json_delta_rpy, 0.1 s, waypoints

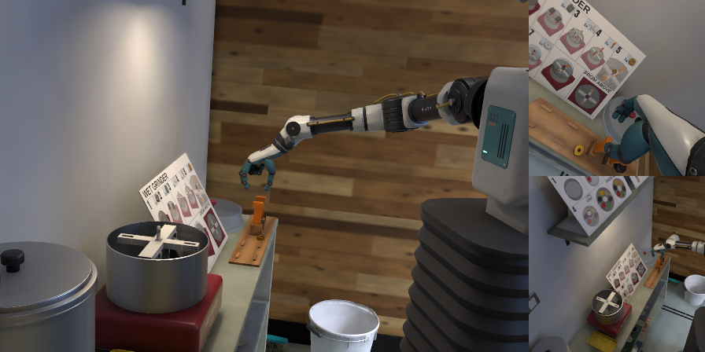R 376 -722 179, 4 1 -100, 95 -30 4, 46, tips 14 16 124, 23 77 125, 6 77 125, -10 40 66, -21 39 60. Base. Camera 763 957 692, -23 -94 -27, -97 21 8

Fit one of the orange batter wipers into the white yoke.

{"arm": {"position": {"x": -28.9, "y": -21.9, "z": -9.8}, "rotation": {"roll": -0.4, "pitch": 1.3, "yaw": -1.5}, "thumb": {"thumb_x": 0.1, "thumb_y": 0.8, "thumb_z": 0.0}, "index": {"index_x": 0.0, "index_y": -0.7, "index_z": 0.0}, "middle": {"middle_x": 0.0, "middle_y": 0.1, "middle_z": 0.0}, "ring": {"ring_x": 0.0, "ring_y": 0.0, "ring_z": 0.1}, "little": {"little_x": 0.4, "little_y": 0.1, "little_z": 0.1}}}
